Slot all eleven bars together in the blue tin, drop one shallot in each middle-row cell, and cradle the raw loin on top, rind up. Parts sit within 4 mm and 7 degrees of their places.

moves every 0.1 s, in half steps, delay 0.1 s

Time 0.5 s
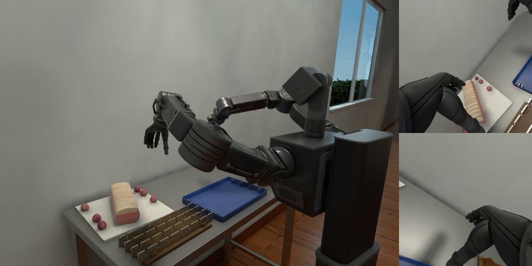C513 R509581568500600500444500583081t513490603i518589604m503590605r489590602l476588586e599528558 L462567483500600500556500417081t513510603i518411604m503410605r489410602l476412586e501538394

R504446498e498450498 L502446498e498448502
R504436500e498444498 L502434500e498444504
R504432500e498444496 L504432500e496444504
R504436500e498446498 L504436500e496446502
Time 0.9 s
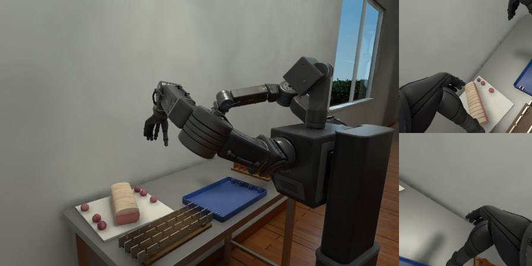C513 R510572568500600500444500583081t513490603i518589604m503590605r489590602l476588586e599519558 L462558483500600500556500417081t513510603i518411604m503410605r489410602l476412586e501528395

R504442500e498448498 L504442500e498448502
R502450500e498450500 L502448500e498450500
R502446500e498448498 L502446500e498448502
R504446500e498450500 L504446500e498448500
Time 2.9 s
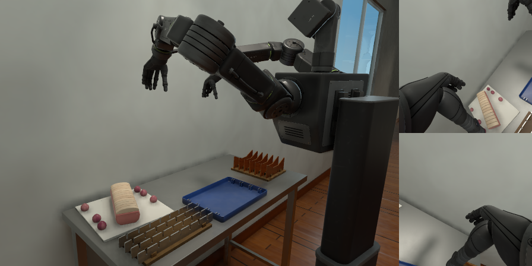C513 R509526568500600500444500583081t513490603i518589604m503590605r489590602l476588586e599474558 L462512483500600500556500417081t513510603i518411604m503410605r489410602l476412586e501483395

R504474498e496470500 L504474500e498468500
L504486500
hold
hold
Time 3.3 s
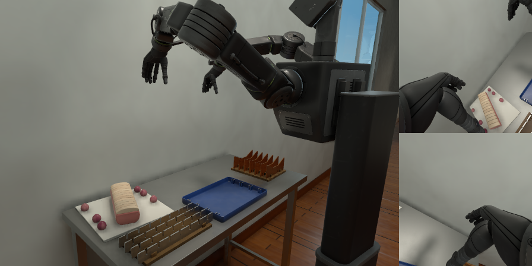C513 R509522568500600500444500583081t513490603i518589604m503590605r489590602l476588586e599470558 L462508483500600500556500417081t513510603i518411604m503410605r489410602l476412586e501479394

B500500501
B502500511
B505499528
B508498546
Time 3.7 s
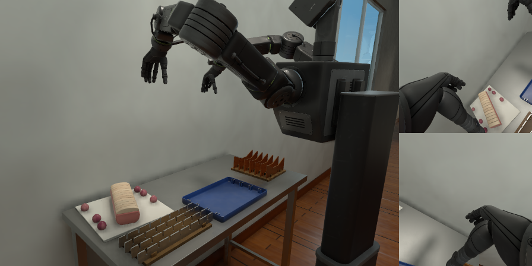C513 R506522565500600500441500581081t513490603i518589604m503590605r489590602l476588586e595470559 L461508479500600500559500419081t513510603i518411604m503410605r489410602l476412586e503479392

B509497556
B509498558
B508498550
B506499534
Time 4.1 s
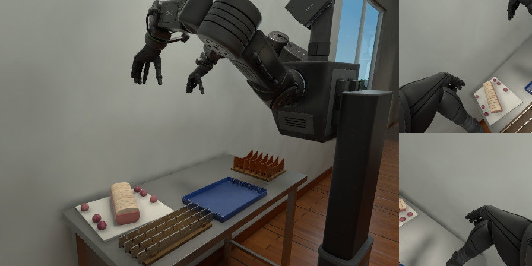C513 R488522552501600500429500571081t513490603i518589604m503590605r489590602l476588586e578470560 L458508460500600500571500429081t513510603i518411604m503410605r489410602l476412586e513479380

B503499515
hold
hold
hold
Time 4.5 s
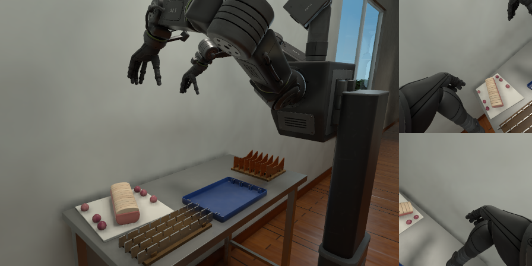C513 R486522550500600500428500569081t513490603i518589604m503590605r489590602l476588586e575470560 L459508457500600500572500431081t513510603i518411604m503410605r489410602l476412586e515479379

hold
hold
L502522504t500497501i500503501m500503500r500503500l500502501
L505548508t500492501i500509501m500509500r500509500l500506503
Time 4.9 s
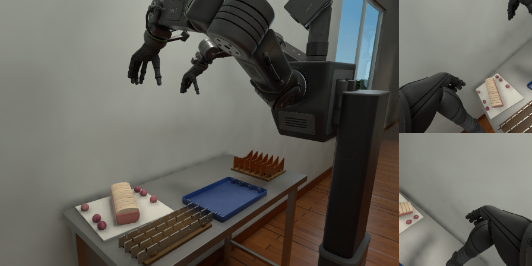C513 R486522550500600500428500569081t513490603i518589604m503590605r489590602l476588586e575470560 L458509457500600500572500431081t513510603i518411604m503411605r489410602l476413586e515479379

L505582514500502502500t500488501i500512501m500512500r500512500l500508504
L504606518t500488500i500512500m500512500r500512500
L504622520502504502500t500489500i500511500m500512500r500512500l501506503
L504630522t500489500i500511500m500512500r500512500l501509502
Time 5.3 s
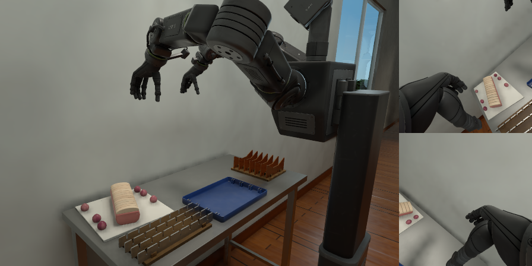C513 R486522550500600500428500569081t513490603i518589604m503590605r489590602l476588586e575470560 L458525459500600500572500430058t513496604i518426605m503425605r490425602l476420590e514482378

L504632522502504502500t500487500i500512500m500512500r500512500l500513502
L504632522502506502500t500488500i500511500m500512500r500512500l500514501
L504632522504506504500t500489500i500512500m500512500r500512500l500512500
L504632522504508504500t500490500i500506500m500510500r500508500l500511500
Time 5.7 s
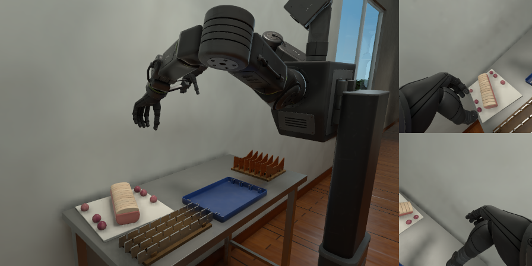C513 R486522550500600500428500569081t513490603i518589604m503590605r489590602l476588586e575470560 L458548463499600502570502428030t513483605i518440606m503440605r490440602l477436592e508487380

L506632520504508504500t500495500i500506500m500505500r500505500l500504500
L507632515504508504500t500497500i500504500m500503500r500503500l500505500
L513632509504508504500t500497499i500503499
L518632502503508506500t501485495i500508497m500505498
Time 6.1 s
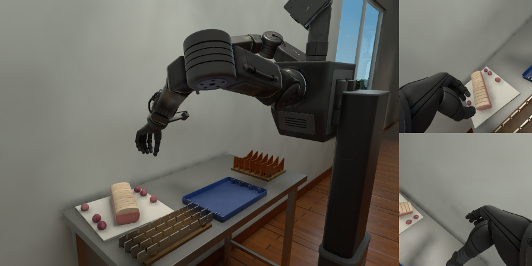C513 R486522550500600500428500569081t513490603i518589604m503590605r489590602l476588586e575470560 L458572466498600505566505425019t513477605i518446605m503446605r490445602l477443592e500498383

L527630492503508506500t500498500i500501500m500501500
L537626483503508506500t501491498i500505499m500503499
L549618468502508504500t501487495i500508498m500504499
L560610455502506504500t500504501i500497500m500499500
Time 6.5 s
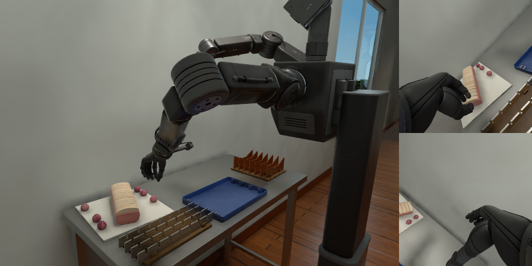C513 R486522550500600500428500569081t513490603i518589604m503590605r489590602l476588586e575470560 L463594464495600507562508422003t513466602i518452604m503449604r490446602l477444592e497507385

L569600442502506504500
L573594435t499512504i500493502m500496501
L569594438502504502500
L558594447
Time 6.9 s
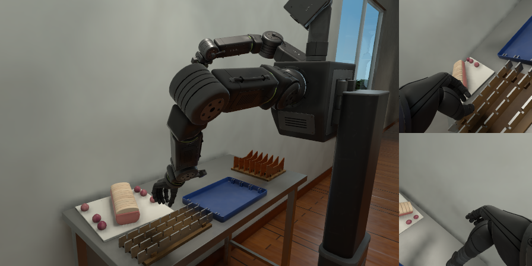C513 R486522550500600500428500569081t513490603i518589604m503590605r489590602l476588586e575470560 L474611454494599508560510421015t513474604i518446605m503447605r490446602l477444592e497512385

L541586466500504500500
L523568482
L509542493
L506518497500500500500
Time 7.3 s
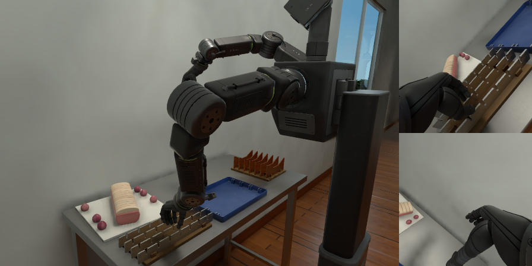C513 R486522550500600500428500569081t513490603i518589604m503590605r489590602l476588586e575470560 L479624449494599508559510420016t512475605i518446605m503446605r490446602l477444592e496520387

hold
hold
hold
hold
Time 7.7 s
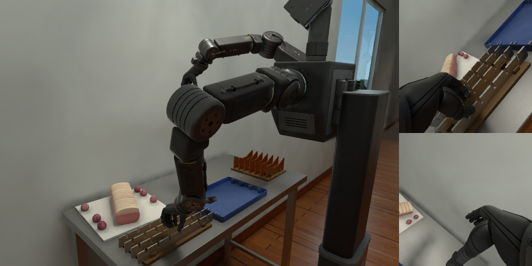C513 R486522550500600500428500569081t513490603i518589604m503590605r489590602l476588586e575470560 L480625449494599508559510420016t512475605i518446605m503446605r490446602l477444592e496520387

hold
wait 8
L504510502
L504522504
L504534504
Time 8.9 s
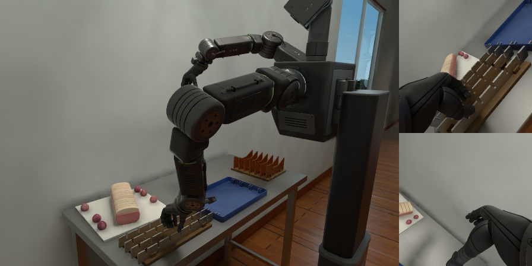C513 R486522550500600500428500569081t513490603i518589604m503590605r489590602l476588586e575470560 L480626450494599509559510420016t512475605i518446605m503446605r490446602l477444592e495522388

L502538502
L502528500
hold
L504502500500500502500
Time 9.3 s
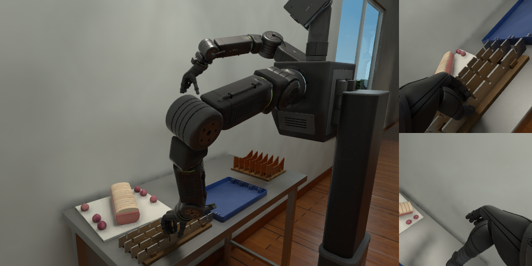C513 R486522550500600500428500569081t513490603i518589604m503590605r489590602l476588586e575470560 L480632450494599509559510420016t512475605i518446605m503446605r490446602l477444592e495526390

L504498502t500496500i500503500m500502500r500503500l500503500
Lt500494500i500505500m500504500r500505500l500505500
Lt500494500i500505500m500504500r500505500l500505500
Lt500494500i500506500m500504500r500505500l500506500
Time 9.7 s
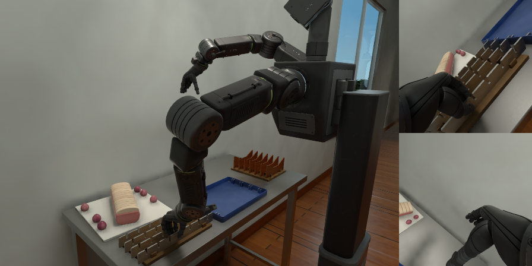C513 R486522550500600500428500569081t513490603i518589604m503590605r489590602l476588586e575470560 L480632450493599509559511420008t513471605i518450606m503449605r490450602l477448592e495526390

Lt500494500i500506500m500504500r500505500l500506500
Lt500494500i500506500m500504500r500505500l500506500
Lt500499499i500501499m500505500r500506500
Lt500500499m500505500
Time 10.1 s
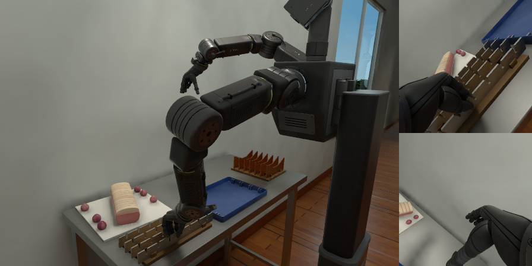C513 R486522550500600500428500569081t513490603i518589604m503590605r489590602l476588586e575470560 L480632450493599509559511420002t513468606i518453607m503454605r489455602l476455592e495526390

Lt500496499i500503499m500501500r500504500l500502500
Lt500489498i499507499r500504500l500504500
Lt501484496i499509498m500500499
Lt501485495r501503499
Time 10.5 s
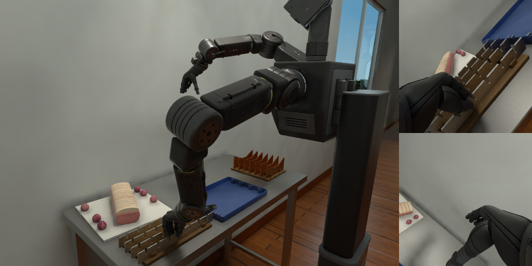C513 R486522550500600500428500569081t513490603i518589604m503590605r489590602l476588586e575470560 L480632450493599509559511420000t513467606i518454607m503455605r489458603l476458592e495526390

L502496500m500502499r501504498
L502482500t501487495
L502464500
L502444500
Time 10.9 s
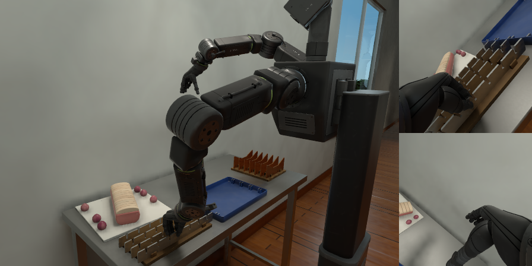C513 R486522550500600500428500569081t513490603i518589604m503590605r489590602l476588586e575470560 L480629450494599509559511420000t513467605i518454606m503455605r489459603l476460592e495524389

L504430500
L504430500
L504440502
L502460502
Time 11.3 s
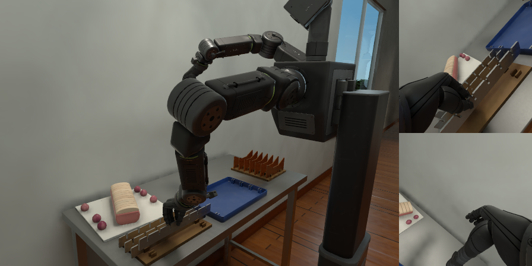C513 R486522550500600500428500569081t513490603i518589604m503590605r489590602l476588586e575470560 L480618450493599508559511420000t513467605i518454606m503456605r489460603l476460592e497515385

hold
hold
hold
hold
hold
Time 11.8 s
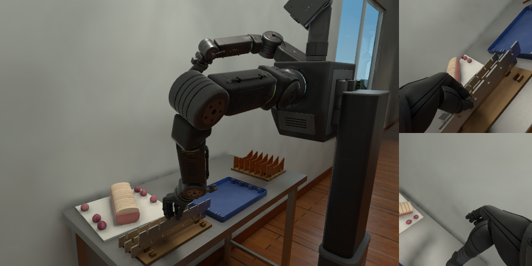C513 R486522550500600500428500569081t513490603i518589604m503590605r489590602l476588586e575470560 L480616450493599509559511420000t513467605i518454606m503456605r489460603l476460592e497513385

hold
L504498498
hold
Lt499487495m500500499
L504498500
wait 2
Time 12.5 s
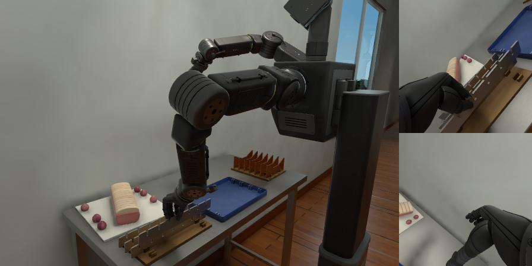C513 R486522550500600500428500569081t513490603i518589604m503590605r489590602l476588586e575470560 L480616450493599509559511420000t513467605i518454606m503455604r489460603l476460592e497513385

L512500521
L520500546
L531502580
L537502603500502500500
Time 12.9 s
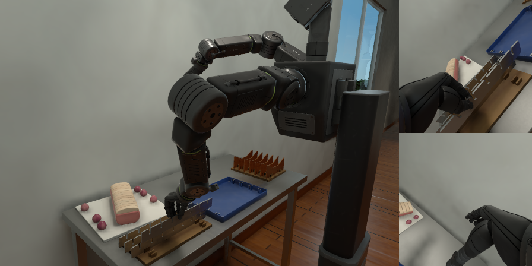C513 R486522550500600500428500569081t513490603i518589604m503590605r489590602l476588586e575470560 L482617456493599509559511420000t513467605i518454606m503455604r489460603l476460592e496517386

L542502617
L545502625498502498500
L547502626498502498500e472582571
L549502626e473582583
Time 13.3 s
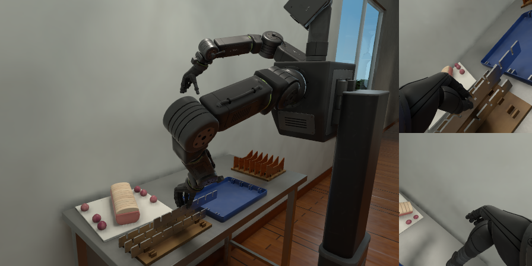C513 R486522550500600500428500569081t513490603i518589604m503590605r489590602l476588586e575470560 L489618477494600508558509419000t513467605i518454606m503455604r489460603l476460592e492531395

L547502626500504500500e476578592
L547502626500504500500
L547502626498504500500
L547502626498504500500
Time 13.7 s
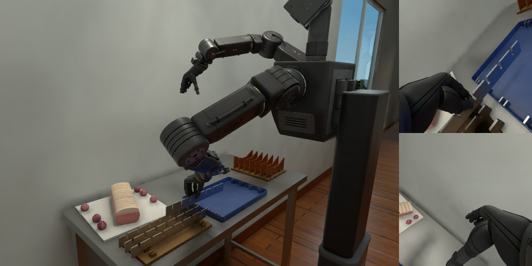C513 R486522550500600500428500569081t513490603i518589604m503590605r489590602l476588586e575470560 L497618498495600507557509418000t513467605i518454606m503455604r489460603l476460592e488544412

L547502624
L547502626500504498500e504552620
L547502626e509544622
L545502625e515538623
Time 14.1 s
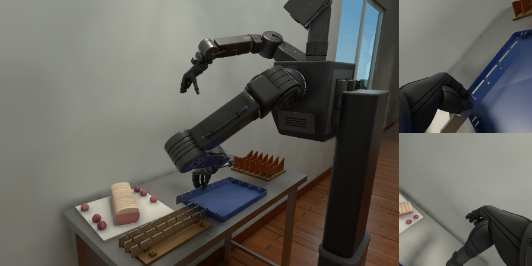C513 R486522550500600500428500569081t513490603i518589604m503590605r489590602l476588586e575470560 L504620520496600506555507417000t513467605i518454606m503455604r489460603l476460592e489555432

L545504621500502500500e524534618
L542506611e532528610
L534508589e530520588
L526510564
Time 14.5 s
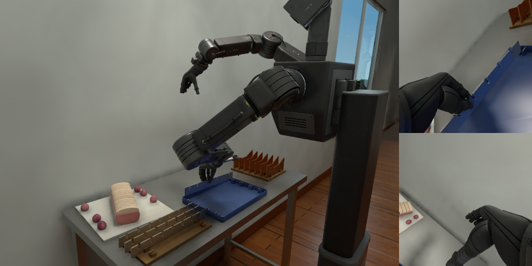C513 R486522550500600500428500569081t513490603i518589604m503590605r489590602l476588586e575470560 L511621540496600505554507416000t513467605i518454606m503455604r489460603l476460592e494560451

L515506535
Lt499487496m500501500r501504498
L502500502
hold
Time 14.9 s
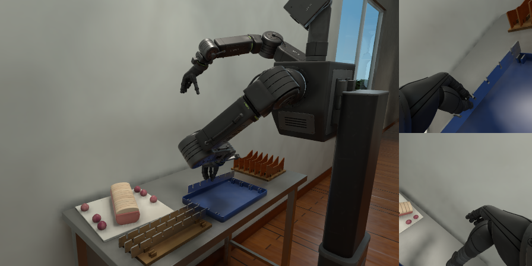C513 R486522550500600500428500569081t513490603i518589604m503590605r489590602l476588586e575470560 L513622544496600506554507416000t512467605i518454606m503455604r489460602l476460592e496561455

hold
L502498500
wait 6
L502502498500502498500
L502504498500502496500
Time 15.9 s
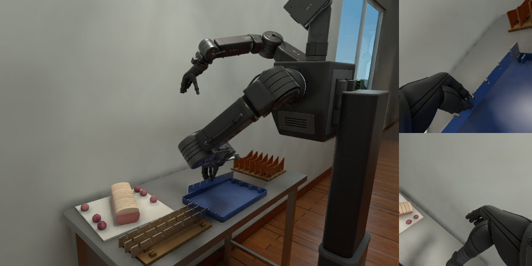C513 R486522550500600500428500569081t513490603i518589604m503590605r489590602l476588586e575470560 L512622544496600506554507416000t512467606i518454606m503455604r490460602l476460592e496561455

L502508498499502494500
L502510498500502496500
L502520498
L502526498
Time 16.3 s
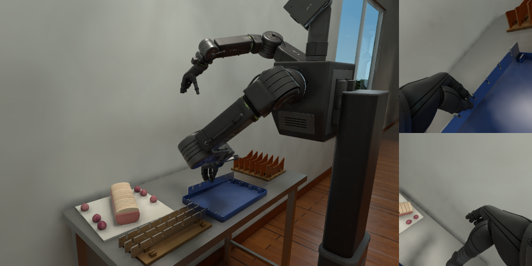C513 R486522550500600500428500569081t513490603i518589604m503590605r489590602l476588586e575470560 L512624544499600505553505416000t512467606i518454606m503455604r490460602l476460592e496561454

L504522502r500502499
L508514503
L506508503502500498500
L504508500504500496500
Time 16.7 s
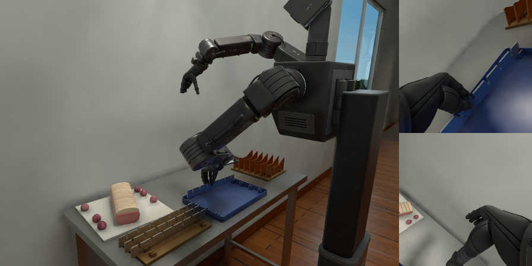C513 R486522550500600500428500569081t513490603i518589604m503590605r489590602l476588586e575470560 L513628544499600505553505416000t512467605i518454606m503455604r489460602l476460592e497563455

L500510496505500494500
L500510496507500493500
L500508496
hold
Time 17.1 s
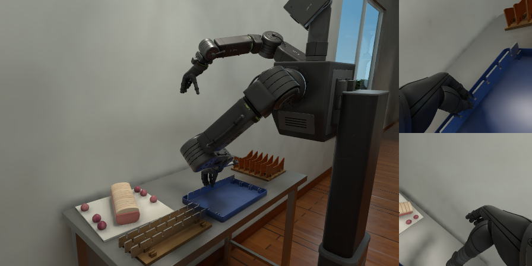C513 R486522550500600500428500569081t513490603i518589604m503590605r489590602l476588586e575470560 L513630544502600509553506416000t512467605i518454606m503455604r489460602l476460592e498564453

hold
hold
hold
L502506500
L502512500
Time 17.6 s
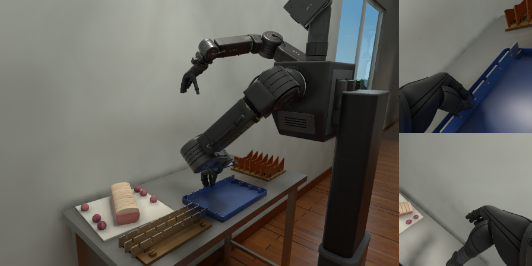C513 R486522550500600500428500569081t513490603i518589604m503590605r489590602l476588586e575470560 L513630544503600509554506416000t512467605i518454606m503455604r489460602l476460592e498564453

L502518500498500498500
L502518500
L502512500
L502506500t499490497i500507498
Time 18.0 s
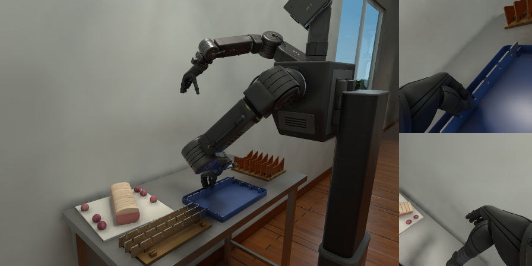C513 R486522550500600500428500569081t513490603i518589604m503590605r489590602l476588586e575470560 L513633544504600508554505416000t512467605i518454606m503455604r489460602l476460592e499565454

Lt500497499i500502499r500501500
Lt500501500i500499500m500499500r500499500l500499500
Lt500501500m500498500r500498500l500498500
Lt500502500i500498500m500497500r500497500l500497500
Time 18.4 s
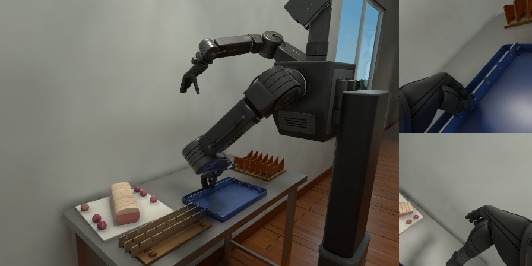C513 R486522550500600500428500569081t513490603i518589604m503590605r489590602l476588586e575470560 L513634544504600508554505416002t513469606i518453607m503455604r489459603l476459592e499565454

Lt500502500i500497500m500497500r500497500l500497500
Lt500506499i500494499m500494500r500493500l500492500
Lt500507499i500493499m500492501r500492499l500487500
Lt500505499i500496499m500494501r501493499
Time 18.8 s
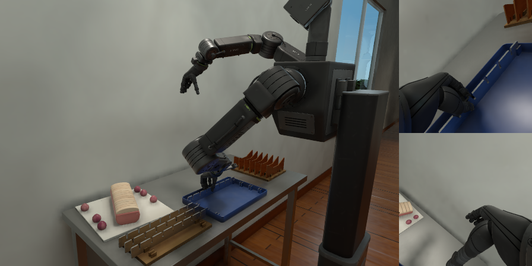C513 R486522550500600500428500569081t513490603i518589604m503590605r489590602l476588586e575470560 L513634544504600508554505416010t513472605i518449606m503450604r489454602l476454592e499565454

Lm500498501r500493500l501494500
Ll501498500
hold
Lt500499500r500499500
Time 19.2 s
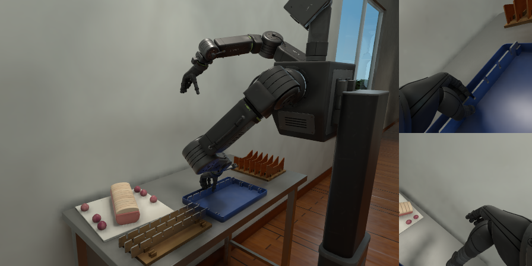C513 R486522550500600500428500569081t513490603i518589604m503590605r489590602l476588586e575470560 L513634544504600508554505416017t513476605i518446605m503447605r489447602l477445592e499565454

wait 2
L499478490
L492460477e474478478
L477448446e459468449
L465452417500498502500e455462422
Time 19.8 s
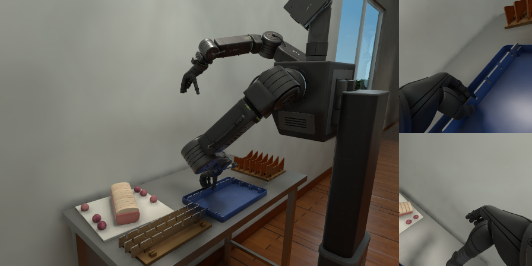C513 R486522550500600500428500569081t513490603i518589604m503590605r489590602l476588586e575470560 L512630542504600508554505416016t513475605i518446605m503447605r489446602l477445592e496562450

L455464394e459460399
L450476382500498504500e466458390
L449486376498498504500e474456388
L449492376498496504500e482452389
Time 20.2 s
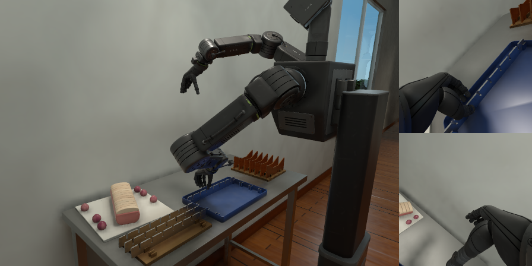C513 R486522550500600500428500569081t513490603i518589604m503590605r489590602l476588586e575470560 L504624524502600509554506416016t513475605i518446605m503447605r489446602l477445592e489555431

L449494376498496504500
L449496378500496504500
L447496378501496506500
L449498378501496506500
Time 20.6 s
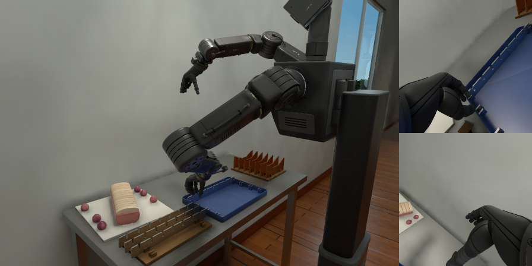C513 R486522550500600500428500569081t513490603i518589604m503590605r489590602l476588586e575470560 L494623503499600509556508418016t513475605i518446605m503447605r489446602l477445592e489546413

L449498376499496506500
L449498376498496504500
L449496376498496504500
L449498378
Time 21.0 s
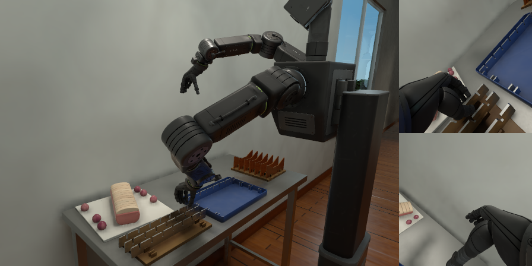C513 R486522550500600500428500569081t513490603i518589604m503590605r489590602l476588586e575470560 L485623482496600509558509419016t513475605i518446605m503447605r489446602l477445592e492535398

L450500382500498504500
L454502390
L464506411
L474508436
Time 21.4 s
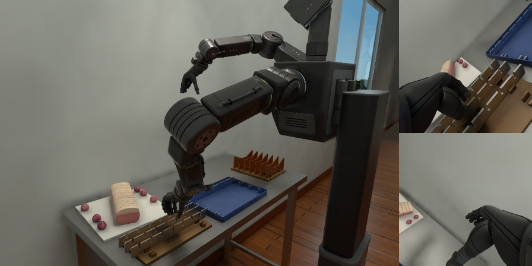C513 R486522550500600500428500569081t513490603i518589604m503590605r489590602l476588586e575470560 L476623462494599509558511420016t513475605i518446605m503447605r489446602l477445592e495525390

L487508463
hold
hold
hold
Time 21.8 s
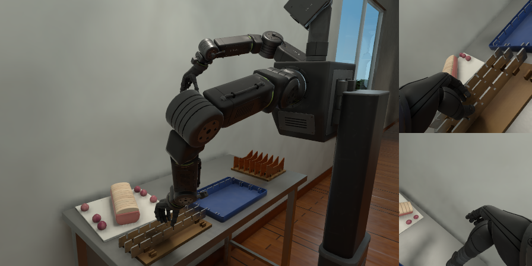C513 R486522550500600500428500569081t513490603i518589604m503590605r489590602l476588586e575470560 L473624456494599509558511420016t513475605i518446605m503447605r489446602l477445592e495523389

hold
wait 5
L502504502498498502500
L502512502
L504522502
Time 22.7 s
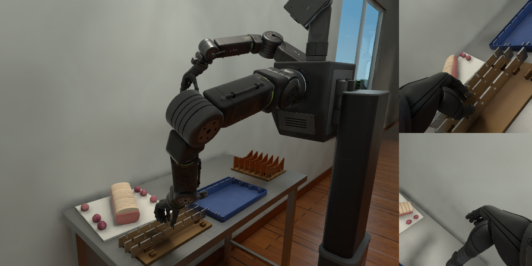C513 R486522550500600500428500569081t513490603i518589604m503590605r489590602l476588586e575470560 L473625456494599508559511420016t513475605i518446605m503447605r489446602l477445592e495524389

L504526500
L504530500
L502528500e495524514
L504520500
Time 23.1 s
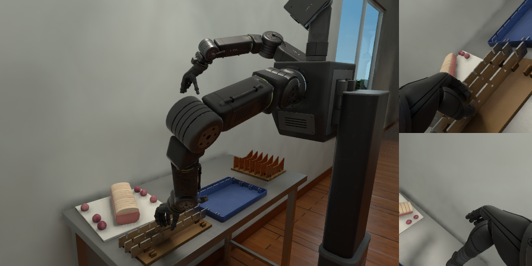C513 R486522550500600500428500569081t513490603i518589604m503590605r489590602l476588586e575470560 L473630456493599508559511420016t513475605i518446605m503447605r489446602l477445592e495528390

hold
hold
Lt500497500i500503500m500503500r500502500l500503500
Lt500495500i500505500m500505500r500505500l500505500
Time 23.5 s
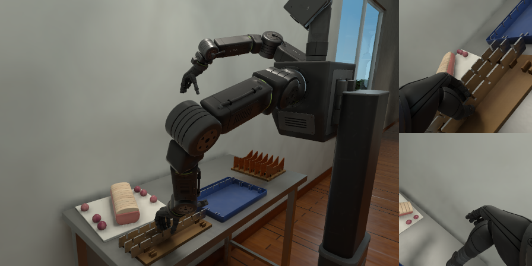C513 R486522550500600500428500569081t513490603i518589604m503590605r489590602l476588586e575470560 L473632456493599508559511420016t513475605i518446605m503447605r489446602l477445592e494529391

Lt500495500i500505500m500505500l500505500
Lt500495500i500506500m500506500r500505500l500506500
Lt500495500i500506500m500506500r500505500l500506500
Lt500495500i500506500m500506500r500505500l500506500
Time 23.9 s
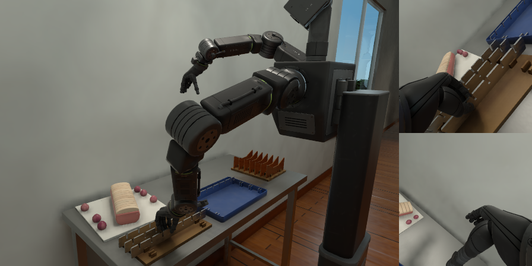C513 R486522550500600500428500569081t513490603i518589604m503590605r489590602l476588586e575470560 L473632456493599508559510420004t513469605i518452606m503453606r489452602l477451592e494529391

L502496500t500497500i500503500m500502500r500505500l500505500
L502482500t500494498i500503498m500501499r500506500l500504500
L502466500t501490496i499505497m500501498
L502444500t501489495m500502498
